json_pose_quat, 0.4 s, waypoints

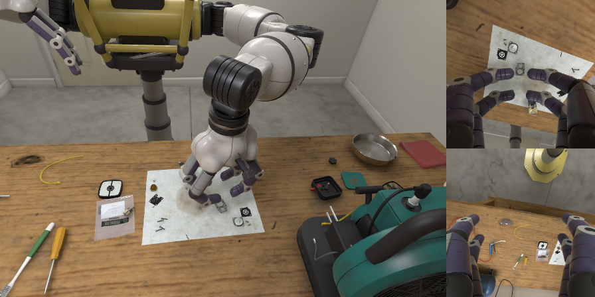R 549 -238 1170, 0 0 -100, -21 98 0, 202, tips 29 -117 235, 29 116 235, -29 116 235, -29 -116 235. L 850 290 966, -4 -2 -100, 37 -93 0, 28, tips 29 27 210, 29 -27 211, -29 -26 210, -29 26 210. Camera 1317 226 1561, -73 10 -68, 8 100 5
{"right": {"position": [0.549, -0.238, 1.170], "rotation": [0.000, -0.107, 0.994, 0.000], "gripper": 0.202, "thumb": [0.029, -0.117, 0.235], "index": [0.029, 0.116, 0.235], "middle": [-0.029, 0.116, 0.235], "ring": [-0.029, -0.116, 0.235]}, "left": {"position": [0.850, 0.290, 0.966], "rotation": [0.005, 0.982, 0.187, -0.020], "gripper": 0.028, "thumb": [0.029, 0.027, 0.210], "index": [0.029, -0.027, 0.211], "middle": [-0.029, -0.026, 0.210], "ring": [-0.029, 0.026, 0.210]}}

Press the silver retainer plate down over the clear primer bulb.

{"left": {"position": [0.850, 0.289, 0.944], "thumb": [0.029, 0.026, 0.210], "index": [0.029, -0.026, 0.211]}}
